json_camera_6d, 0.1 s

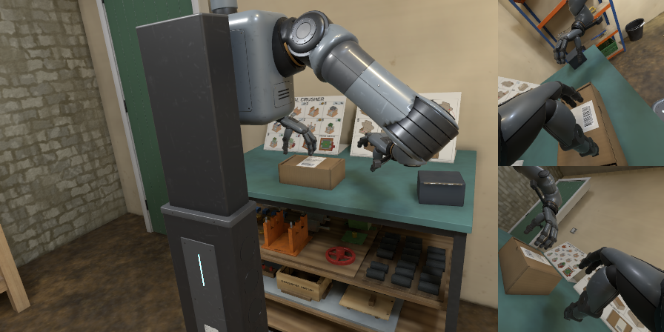R 404 -34 1122, -4 46 88, -20 -87 45, 78, tips 17 0 124, 28 94 125, 6 94 125, -17 92 122. L 188 -57 1265, 10 95 31, -91 -4 40, 83, tips 17 3 124, 28 -96 125, 6 -96 124, -17 -96 121. Base. Camera 482, -10 -95 -30
{"right": {"position": [0.404, -0.034, 1.122], "rotation": [-0.979, 0.162, -0.124, -0.201, -0.870, 0.449], "gripper": 0.078, "thumb": [0.017, 0.000, 0.124], "index": [0.028, 0.094, 0.125], "middle": [0.006, 0.094, 0.125], "ring": [-0.017, 0.092, 0.122]}, "left": {"position": [0.188, -0.057, 1.265], "rotation": [-0.392, 0.321, -0.862, -0.915, -0.036, 0.403], "gripper": 0.083, "thumb": [0.017, 0.003, 0.124], "index": [0.028, -0.096, 0.125], "middle": [0.006, -0.096, 0.124], "ring": [-0.017, -0.096, 0.121]}, "base": [0.000, 0.000, 0.000]}

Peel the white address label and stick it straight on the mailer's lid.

{"right": {"position": [0.404, -0.034, 1.122], "rotation": [-0.979, 0.162, -0.124, -0.201, -0.870, 0.450], "gripper": 0.083, "thumb": [0.017, -0.003, 0.123], "index": [0.028, 0.096, 0.125], "middle": [0.006, 0.097, 0.125], "ring": [-0.017, 0.097, 0.121]}, "left": {"position": [0.167, -0.065, 1.289], "rotation": [-0.348, 0.323, -0.880, -0.933, -0.021, 0.360], "gripper": 0.083, "thumb": [0.017, 0.003, 0.124], "index": [0.028, -0.096, 0.125], "middle": [0.006, -0.096, 0.124], "ring": [-0.017, -0.096, 0.121]}, "base": [0.000, 0.000, 0.000]}
